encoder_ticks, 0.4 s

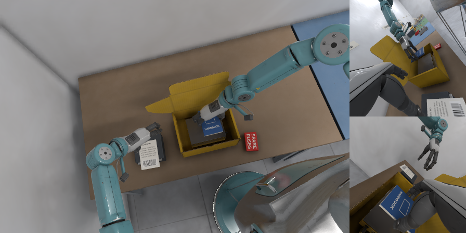R joints 97 -2 -139 82 -61 6 167, 422 75 147, 0 0 -100, 25 97 0, 70, tips 15 5 125, 21 90 126, 4 90 125. L joints 32 55 -32 82 105 -68 -76, 455 321 197, 12 -15 -98, -23 96 -18, 96, tips 15 12 123, 21 -106 124, 4 -106 125. Torso joints 487. Base. Camera 171 253 1096, 33 -6 -94, -46 -88 -10
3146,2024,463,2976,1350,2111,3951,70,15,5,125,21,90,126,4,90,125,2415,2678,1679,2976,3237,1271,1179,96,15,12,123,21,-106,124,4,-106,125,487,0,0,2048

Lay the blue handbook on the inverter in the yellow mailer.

3104,2017,522,2926,1238,2164,4029,55,15,14,125,21,84,126,4,86,124,2414,2678,1679,2975,3238,1272,1177,96,15,12,123,21,-106,124,4,-106,125,487,0,0,2048
